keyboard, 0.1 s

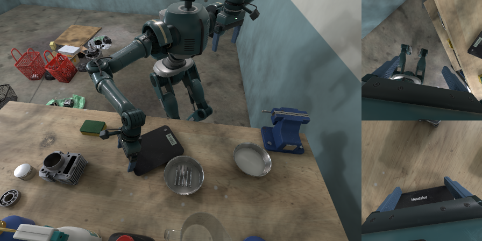R -200 637 317, -30 94 -19, -51 2 86, 110. L 198 359 708, 0 100 0, -78 0 -62, 110. Camera 664, 3 78 62, 100 -4 0

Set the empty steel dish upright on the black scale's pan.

R> d5 w7 e2
